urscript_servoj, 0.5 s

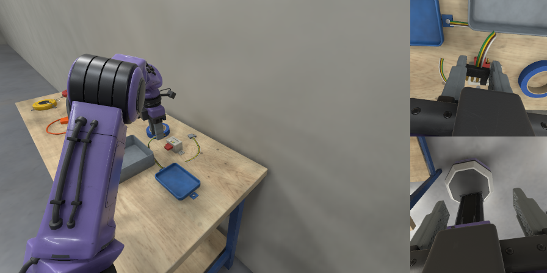R joints 151 41 69 99 89 132 -173, 392 -161 303, 0 0 -100, 0 -100 0, 94. L joints 145 15 -42 74 38 -83 143, 471 575 122, 0 0 -100, 24 97 0, 34. Torso joints 637. Base. Head 39 34. Camera 119 56 522, 64 52 -57, 63 -78 0
servoj([2.6280, 0.7080, 1.2104, 1.7203, 1.5462, 2.3064, -3.0108]) # right
rq_move(0) # right
servoj([2.5371, 0.2682, -0.7290, 1.2992, 0.6570, -1.4561, 2.4982]) # left
rq_move(163) # left
set_torso([0.637])
set_base([0.000, 0.000, 0.0000])
set_head([0.6802, 0.6020])

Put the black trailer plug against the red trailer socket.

servoj([2.6286, 0.7090, 1.2102, 1.7213, 1.5460, 2.3067, -3.0109]) # right
servoj([2.4446, 0.2973, -0.7350, 1.3634, 0.6577, -1.2807, 2.4996]) # left
rq_move(190) # left
set_base([0.000, 0.000, -0.0002])
set_head([0.6777, 0.5999])
